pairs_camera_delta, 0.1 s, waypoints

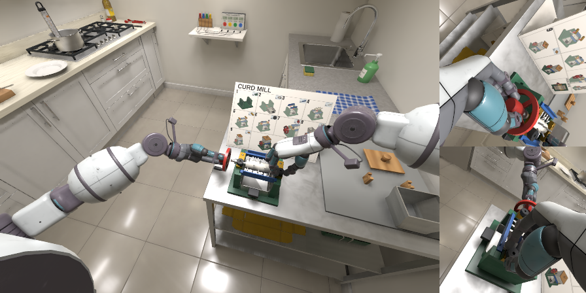R 213 82 610, 0 67 74, -95 -23 20, 14, tips 22 42 153, 34 75 154, 8 77 154. L 5 46 697, 96 22 -18, -14 -21 -97, 21, tips 21 -38 153, 34 -80 154, 8 -80 154. Base. Camera 1545, 0 -66 -75

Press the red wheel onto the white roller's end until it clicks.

R: position x=+0 y=+0 z=+1 grip=-14 thumb thumb_x=+2 thumb_y=+18 thumb_z=-6 index index_x=-2 index_y=-9 index_z=-3 middle middle_x=+0 middle_y=-8 middle_z=-3 | L: position x=+8 y=+0 z=-3 rotation rx=+0.0 ry=+0.1 rz=+0.0 grip=-15 thumb thumb_x=+3 thumb_y=-30 thumb_z=-11 index index_x=-2 index_y=+17 index_z=-6 middle middle_x=+0 middle_y=+14 middle_z=-6 | base forward=+0 left=+0 turn_left=+0.0
